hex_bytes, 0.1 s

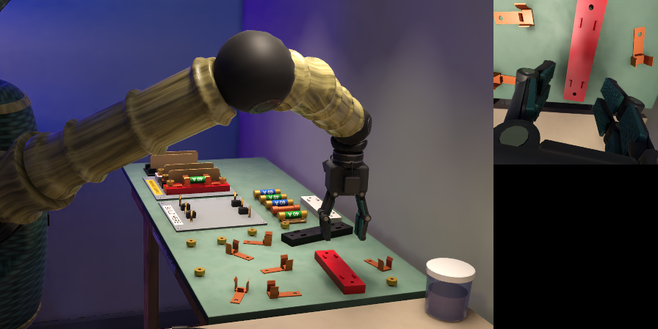R 223 506 1376, 0 100 -1, 99 0 10, 63. Base. Camera 621, 1 26 97, 100 -3 0

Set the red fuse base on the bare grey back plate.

80680A8C97FE80179970F800800800
